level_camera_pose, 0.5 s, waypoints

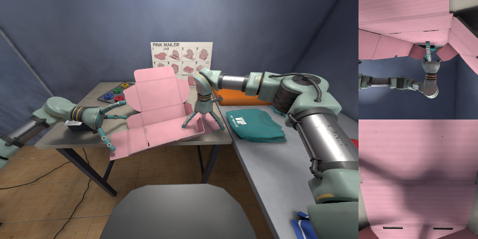R 128 435 471, 11 99 5, -16 7 -99, 142, tips 0 -109 127, 96 55 128, -96 55 128. L -237 363 376, 93 37 6, -24 46 86, 142, tips 0 109 127, 96 -55 129, -96 -55 128. Base. Camera 1293, 0 67 75, 100 0 0
R532609368511599505484507401142t500500500i500500500m500500500 L441591344593537506476546586142t500500500i500500500m500500500 B500500500

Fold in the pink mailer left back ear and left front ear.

R534612368518598507484510402142m512492508 L453593332593537506476546585142t500499500m501500501
